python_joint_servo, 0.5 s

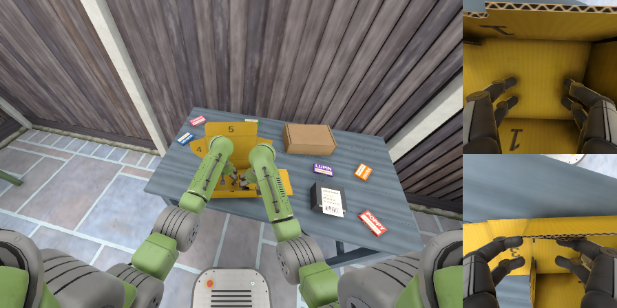R joints -13 -13 51 68 44 -127 -32, 487 -104 823, 9 0 -100, -1 100 0, 47, tips 18 -31 131, 18 31 130, -18 31 131, -18 -32 131. L joints -19 4 51 39 38 -115 -31, 530 37 797, 1 -1 -100, -3 100 -1, 75, tips 18 45 147, 18 -45 146, -18 -46 147, -18 46 146. Torso joints 709. Base. Head 0 52. Camera 104 0 1549, 62 0 -79, 0 -100 0
right.servo_j([-0.235, -0.227, 0.897, 1.188, 0.771, -2.216, -0.564])
right.gripper.move(0.047)
right.move_thumb(0.018, -0.031, 0.131)
right.move_index(0.018, 0.031, 0.130)
right.move_middle(-0.018, 0.031, 0.131)
right.move_ring(-0.018, -0.032, 0.131)
left.servo_j([-0.340, 0.063, 0.897, 0.688, 0.668, -2.007, -0.539])
left.gripper.move(0.075)
left.move_thumb(0.018, 0.045, 0.147)
left.move_index(0.018, -0.045, 0.146)
left.move_middle(-0.018, -0.046, 0.147)
left.move_ring(-0.018, 0.046, 0.146)
torso.move(0.709)
base.move(0.000, 0.000, 0.000)
head.move(-0.001, 0.908)

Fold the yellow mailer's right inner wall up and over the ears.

right.servo_j([0.057, -0.167, 0.967, 1.157, 1.012, -2.366, -0.845])
right.gripper.move(0.046)
right.move_thumb(0.018, -0.032, 0.131)
right.move_index(0.018, 0.031, 0.131)
left.servo_j([-0.345, 0.069, 0.874, 0.670, 0.645, -1.975, -0.547])
left.gripper.move(0.081)
left.move_index(0.018, -0.051, 0.148)
left.move_ring(-0.018, 0.042, 0.148)
torso.move(0.706)
